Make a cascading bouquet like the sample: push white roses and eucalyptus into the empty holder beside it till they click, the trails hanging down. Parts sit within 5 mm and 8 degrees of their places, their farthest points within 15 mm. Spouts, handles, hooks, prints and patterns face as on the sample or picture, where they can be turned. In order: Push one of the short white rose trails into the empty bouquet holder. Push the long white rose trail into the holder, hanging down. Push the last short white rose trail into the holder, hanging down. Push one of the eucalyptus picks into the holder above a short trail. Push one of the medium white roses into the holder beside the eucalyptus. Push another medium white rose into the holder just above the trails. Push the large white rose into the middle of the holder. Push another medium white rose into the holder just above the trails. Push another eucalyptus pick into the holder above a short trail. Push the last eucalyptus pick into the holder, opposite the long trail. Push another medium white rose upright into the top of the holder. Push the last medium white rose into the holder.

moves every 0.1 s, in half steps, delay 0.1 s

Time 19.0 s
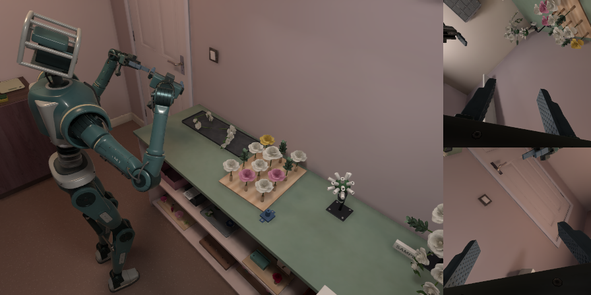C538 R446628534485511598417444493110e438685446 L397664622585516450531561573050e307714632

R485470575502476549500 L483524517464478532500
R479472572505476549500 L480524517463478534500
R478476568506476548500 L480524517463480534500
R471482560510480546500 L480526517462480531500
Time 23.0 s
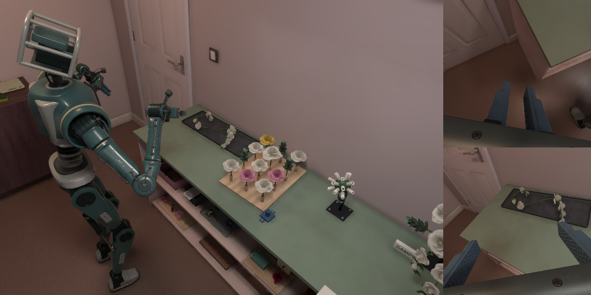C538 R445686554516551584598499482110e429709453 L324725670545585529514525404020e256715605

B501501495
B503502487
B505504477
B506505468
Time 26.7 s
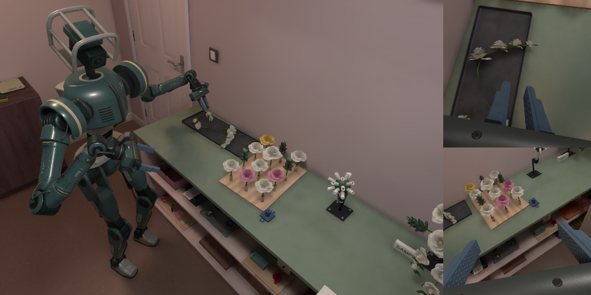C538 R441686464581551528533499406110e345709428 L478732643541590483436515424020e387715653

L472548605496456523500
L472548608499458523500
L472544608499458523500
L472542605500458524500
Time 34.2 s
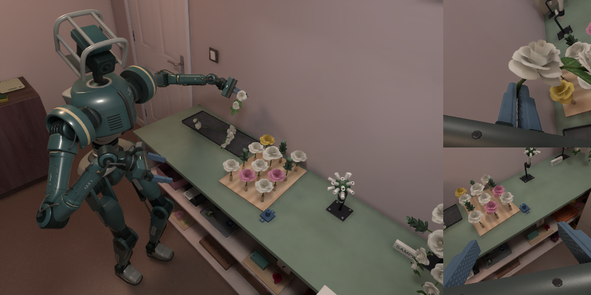C538 R458686445581551528533499406110e365709406 L540697615588525461459583461004e419691646

B560474501
B563472502
B564472502
B565471502
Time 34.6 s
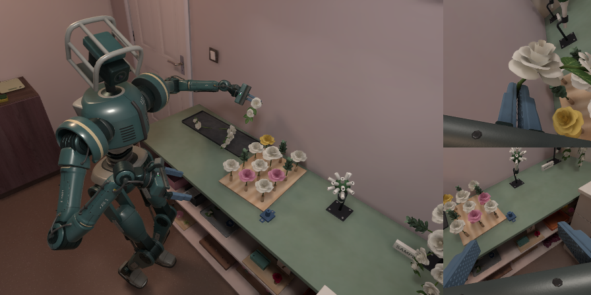C538 R478686425581551529534499406110e385709385 L559697594589525461459583461004e439691625

B565471501
B564472501
B561473501
B558475502
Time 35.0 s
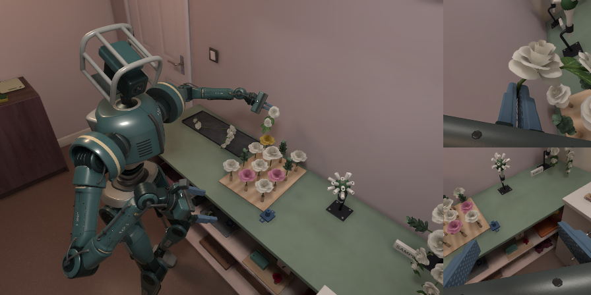C538 R500686403581551529534499406110e406709363 L580697573589525461459583461004e459691603

B553477501
B548479501
B542481501
B536484501
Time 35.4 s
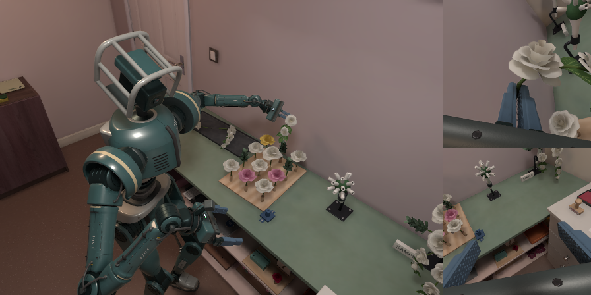C538 R517686385581551529534499406110e423709346 L596697556589526462459583461004e474691587

B529487501
B521491501
B513494500
hold
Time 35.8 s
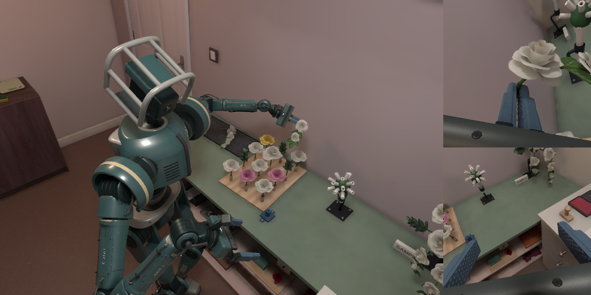C538 R526686377581551530535499406110e430709339 L604697547589526462460583461004e482691579

hold
hold
hold
hold
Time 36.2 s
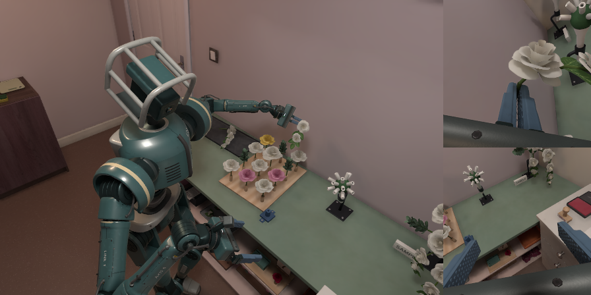C538 R525686376581551529535499406110e430709339 L604697547589525462460583461004e482691579

hold
hold
L504500469502508494500
L508502433506518487500
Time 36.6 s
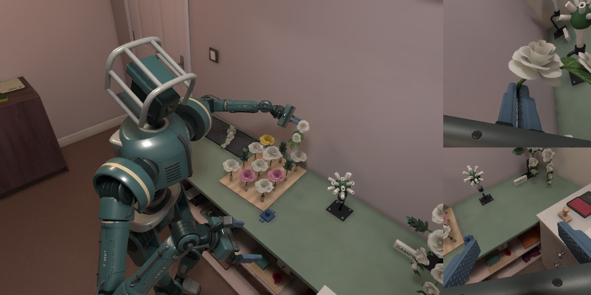C538 R526686376581551529535499406110e430709339 L605697547589525462460583461004e482691579

L512504401510524482500
L512506386511526478500
L510512382508522475500
L509520386504516474500
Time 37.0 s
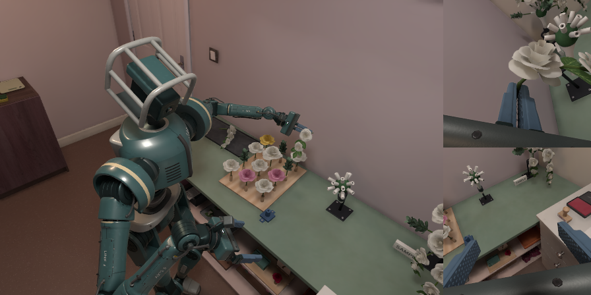C538 R526686376581551529535499406110e430709339 L607698528585517450465590472004e488694577

L504532392498504475500
L497538397491496476500
L479532402494496479500e531492492
L468524406504498483500e539462507
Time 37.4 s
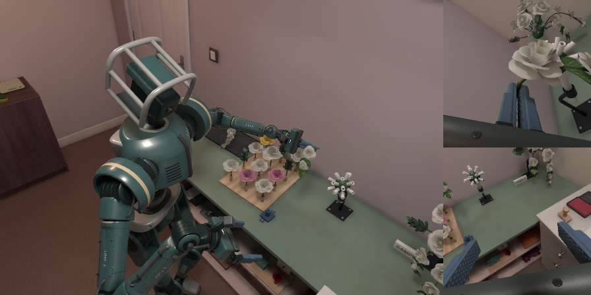C538 R526686376581551529534499406110e430709339 L607704506584501446481594472004e494704569

L464520407517500486500e546464503
L468522403525500487500e549486487
L481528406528496490500
L494534410529488491500
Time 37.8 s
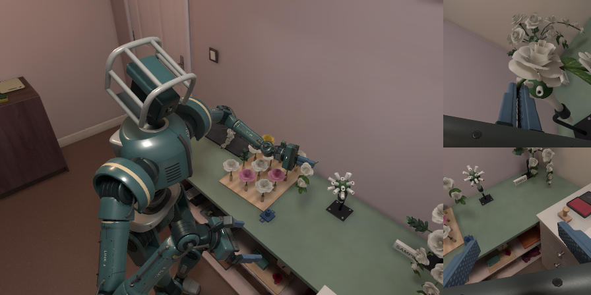C538 R526686376581551529534499406110e430709339 L600709483585496447494598483004e506699567

L510546413529476491500
L524558415528466490500
L534562421526460491500
L542560431524456491500
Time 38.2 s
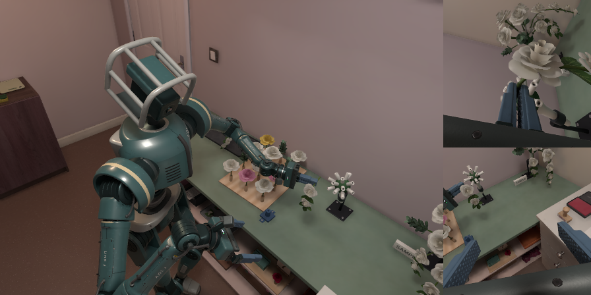C538 R526686376581551529534499406110e431709339 L604720466594499465502600502004e515715545

L548560439521456492500
L552556447518458492500
L550540467511468494500
L546524484507478495500
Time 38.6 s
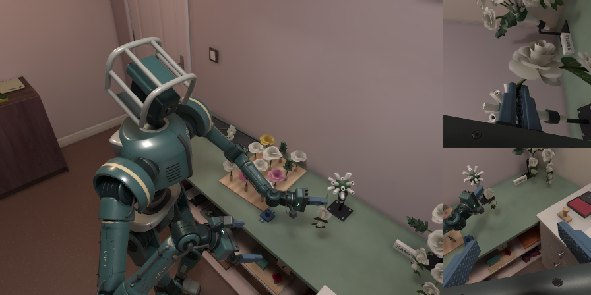C538 R526686376581551529534499406110e431709339 L613730455600496492505599516004e519723521

L538512502
L529504507
L518500507
hold
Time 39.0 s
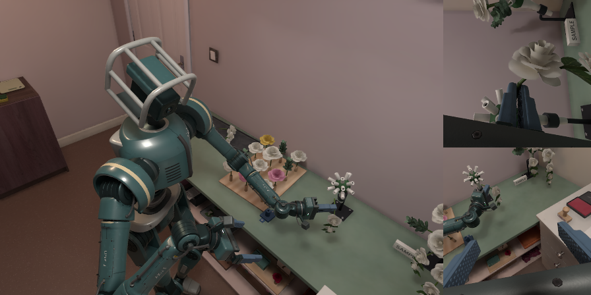C538 R526686376581551529535499406110e430709339 L622734453600494502506598520004e522722510

hold
hold
L511500496
L524498491
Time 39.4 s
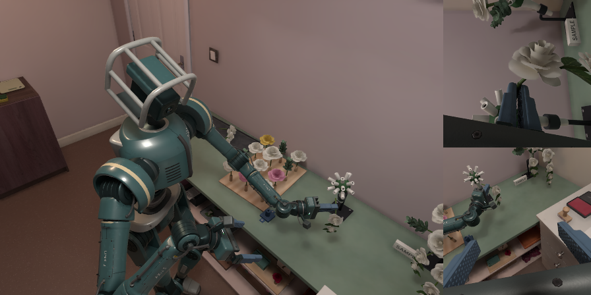C538 R526686376581551529535499406110e430709339 L623734453600494502505598520004e522722509

L528496490
L525498493
L518498497
L511500499
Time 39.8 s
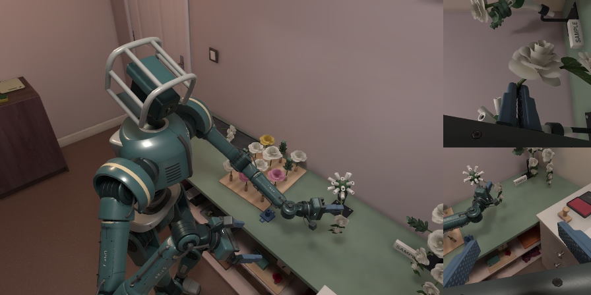C538 R526686376581551529535499406110e430709339 L628733452600494502506598520004e525719505

L506498500
hold
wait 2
L500500503
L501500508
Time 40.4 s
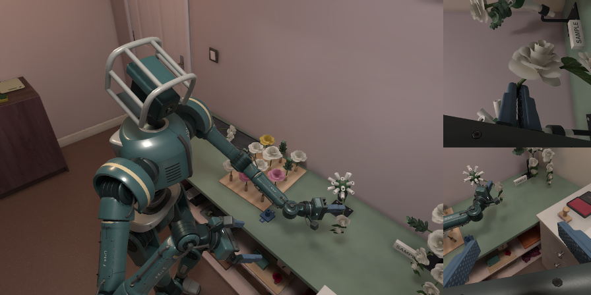C538 R526686376581551529535499406110e430709339 L629733451600494502506598520004e525719504

L501500511
L502498510
L502496510
L502496513
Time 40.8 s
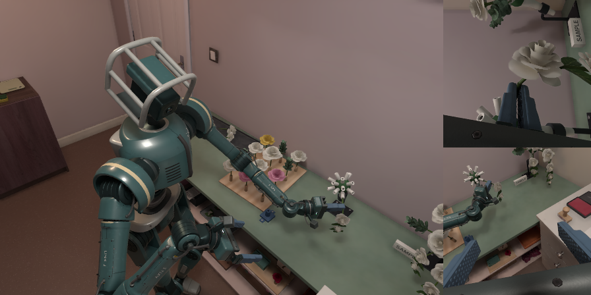C538 R526686376581551529535499406110e430709339 L629733453600494502505598520004e525719506

L502498513
L504498511
L504498511
L504498511
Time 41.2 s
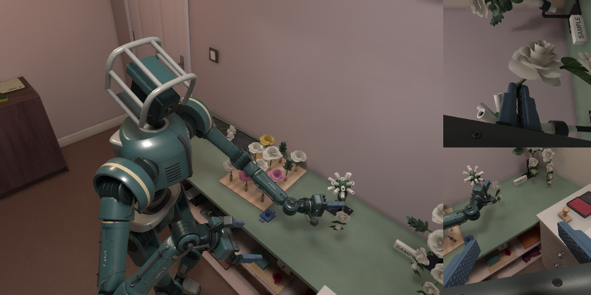C538 R526686376581551529535499406110e430709339 L630732456600494501506598520004e525719508

L502496513
L502498513
L504498511
L502498510
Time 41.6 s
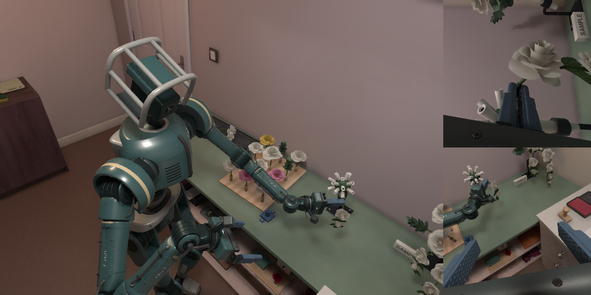C538 R526686376581551529535499406110e430709339 L630731458600494501506598520004e525719511

L504496514
L504496517e505492515
L506496521e505492515
L507494525
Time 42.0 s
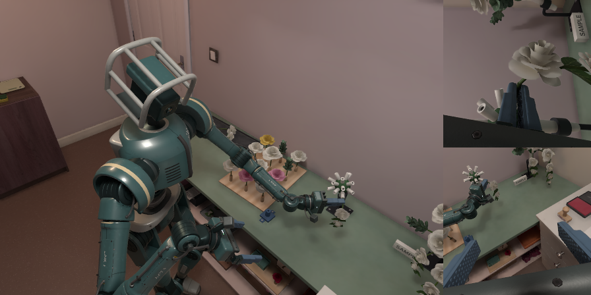C538 R526686376581551529534499406110e430709338 L630731459600495500505598520004e526718512

L509494529
L511492533
L511492539
L511490542
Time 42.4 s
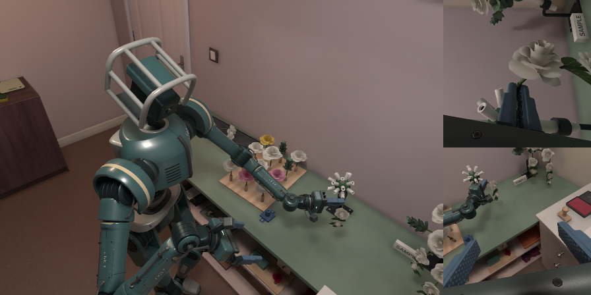C538 R526686376581551529534500406110e430709338 L630731459600495499505598520004e526718513

L512490545
hold
L499498504500500500500 B500500500
hold
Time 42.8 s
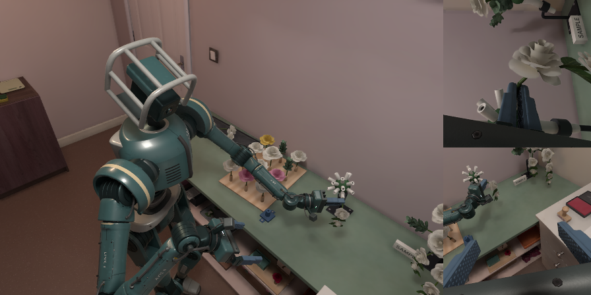C538 R526686375581551529534500406110e430709338 L630731459600495497505598520004e526718514

hold
hold
hold
hold
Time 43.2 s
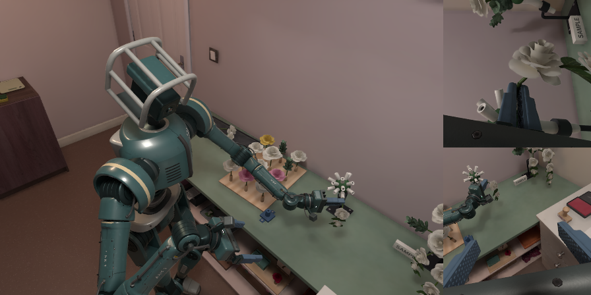C538 R526686376581551529535499406110e430709339 L630731459600495497505598520004e526718514

L499498504
L499500502498498499516
hold
L497500500500500500500
hold
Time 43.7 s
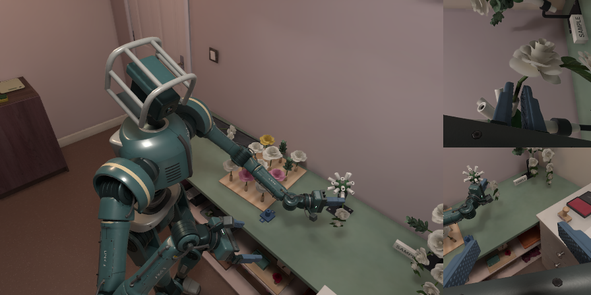C538 R526686376581551529534499406110e430709338 L630731459600495498505598519020e526718513

hold
hold
L482500500
L462502501
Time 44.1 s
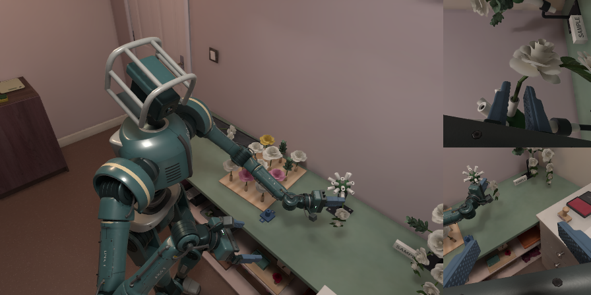C538 R526686376581551529534499406110e430709338 L629731459600495498505598519020e525719514

L447502506499498502500
L437502514497496503500
L428504540495486509500
L424506566491476516500
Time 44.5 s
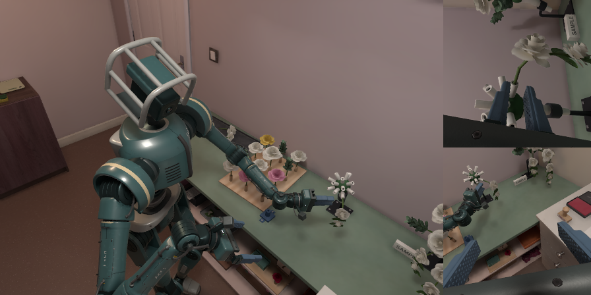C538 R526686376581551529534499406110e430709338 L615732463600499502501598517020e518723522

L425506589487470521500e458514554
L429506603485466524500e461508556
L432506611483464525500e461504554
L437506612480464525500
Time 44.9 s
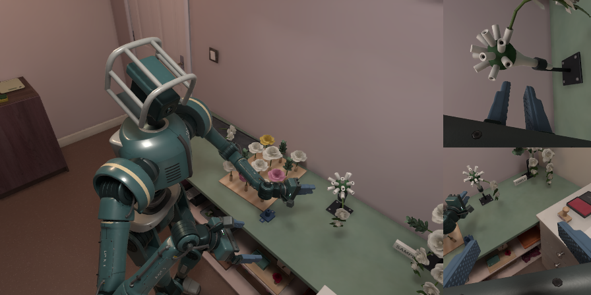C538 R526686376581551529534499406110e430709338 L601733480597514521484598507020e511725531

L438506613479464524500
L441506616478464526500
L443506614478466526500
L444506616479468524500
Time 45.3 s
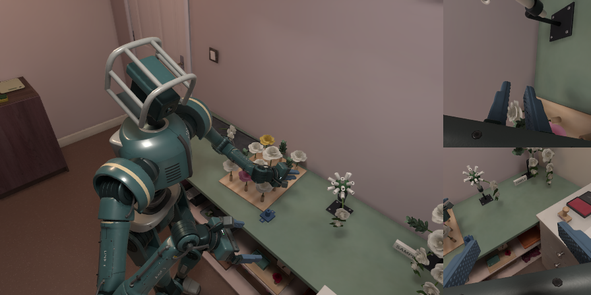C538 R526686376581551529534499406110e430709338 L587734507582539541465592483020e501724546

L444508616479470524500
L445508614479470521500
L449508607480472520500
L453508600483476520500
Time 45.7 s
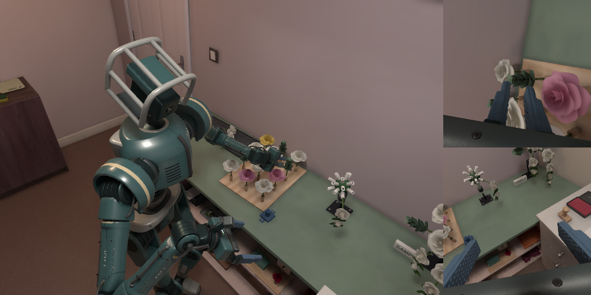C538 R526686376581551529534499406110e430709338 L577735528568556548457583465020e493720555

L460508582487482515500
L470508562491488511500
L485506535495492506500
L495502512
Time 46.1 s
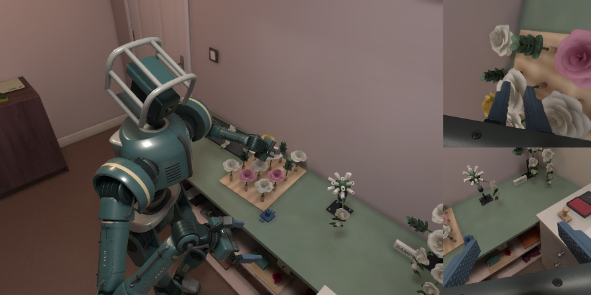C538 R525686376581551529534499406110e430709338 L569736543556566550453575452020e483715564

L499500502
hold
B499500500
B492504500
B478511499
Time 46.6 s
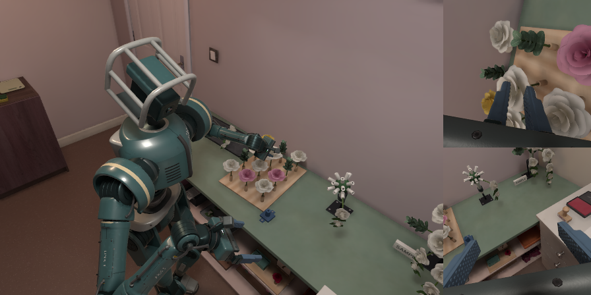C538 R525686376581551529534499406110e430709338 L569736544555567550453574452020e483715564

B464518499
B455522499
B453522499
B459520498
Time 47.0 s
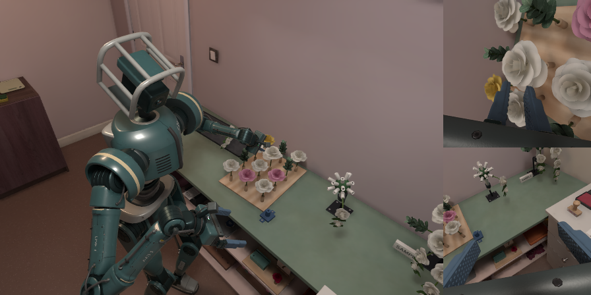C538 R512685391581551529534499406110e416709354 L556736559556567550453575452020e470715579

B470515499
B486507499
hold
hold
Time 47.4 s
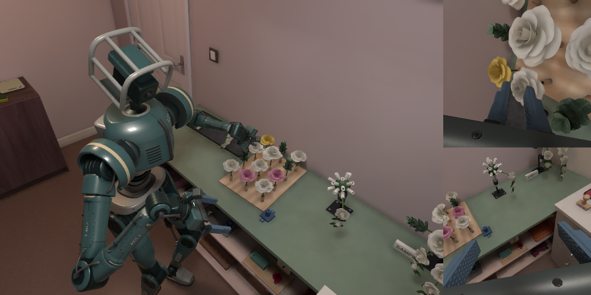C538 R505685398581551528534499406110e410709361 L550736565556567549453575452020e464715586

hold
hold
hold
hold
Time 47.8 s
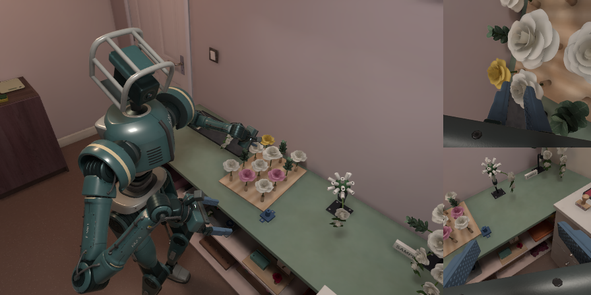C538 R506686397581551529534499406110e410709360 L550736565556567550453575452020e464715585

L485508532496496505500
L468518567491492508500
L455526594488488511500
L449528604487486512500
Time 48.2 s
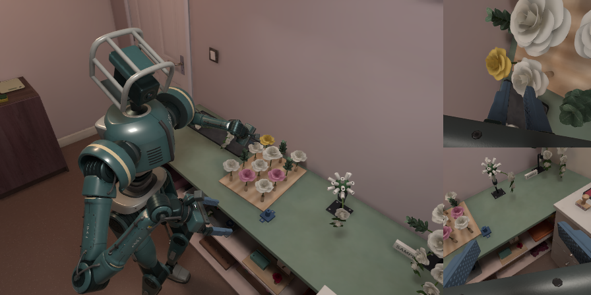C538 R506686397581551529534499406110e410709360 L545740577550572548452569446020e454713588

L448528608487486512500
L447528610485486514500
L447530610485484514500
L447530610484484515500
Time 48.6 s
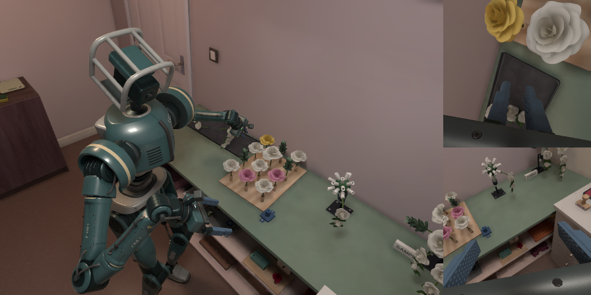C538 R506686397581551529534499406110e410709360 L535745597539580545452560436020e443710590

L443530607484484515500
L442528606484484515500
L440526605484486515500
L442526606485488514500
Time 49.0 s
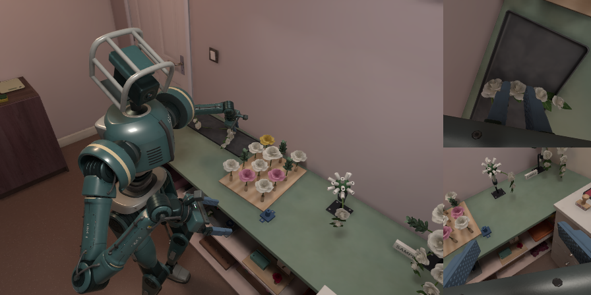C538 R506686397581551529534499406110e410709360 L522752623523590537454544423020e435706591

L443530607487490512500
L445532606489490512500
L448536606489490512500
L452540601489490512500
